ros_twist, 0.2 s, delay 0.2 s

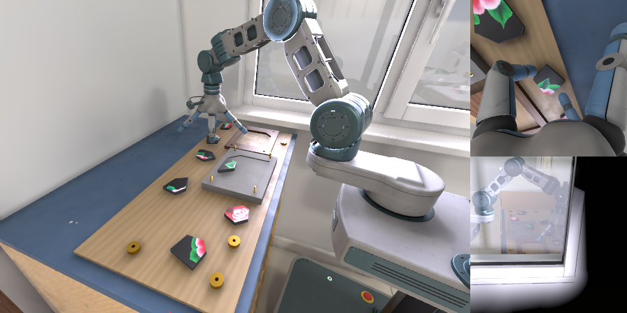R 653 -82 39, 0 0 -100, 51 -86 0, 66, tips 0 -42 157, 124 0 138, 0 43 157, -124 0 138. Base. Camera 216 545 393, 40 -76 -51, -87 -49 4

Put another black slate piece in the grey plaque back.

twist: {linear: {x: 0.000, y: 0.000, z: -0.021}, angular: {x: 0.00, y: 0.00, z: 0.00}}
gripper: {position: 0.066}
thumb: {thumb_x: 0.000, thumb_y: 0.000, thumb_z: 0.000}
index: {index_x: 0.000, index_y: 0.000, index_z: 0.000}
middle: {middle_x: 0.000, middle_y: 0.000, middle_z: 0.000}
ring: {ring_x: 0.000, ring_y: 0.000, ring_z: 0.000}
cmd_vel: {linear: {x: 0.000, y: 0.000}, angular: {z: 0.00}}
